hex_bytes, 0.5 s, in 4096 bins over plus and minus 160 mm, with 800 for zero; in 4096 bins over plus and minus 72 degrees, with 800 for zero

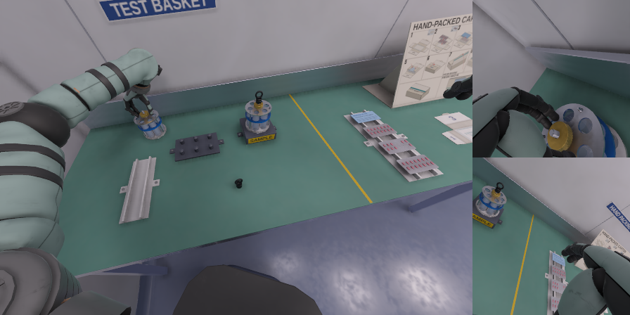R 259 140 120, 0 100 0, 25 0 97, 81, tips 13 -31 89, 18 110 90, 3 110 91. L -380 360 505, 0 100 0, 100 0 -2, 40, tips 13 -13 105, 20 -66 106, 5 -65 106. Base. Camera 463, -5 80 60, 100 6 0

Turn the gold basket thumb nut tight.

8008008008008008000008008008008008008008008008008007F880B800800800A347FF7B180080084A80080084E801800800800
